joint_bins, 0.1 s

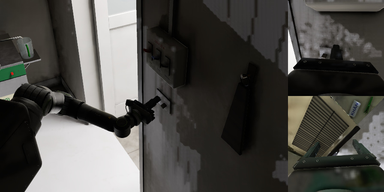R joints 48 11 68 13 -115 8, 640 -234 1099, 0 0 -100, 0 -100 0, 110. L joints -18 49 109 -53 -72 98, 392 644 1182, 48 87 14, 88 -48 0, 0. Torso joints 916. Camera 652 -475 2083, -22 76 -61, 96 27 0

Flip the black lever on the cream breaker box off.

128 128 128 128 128 128 255 130 130 139 125 118 118 0 128
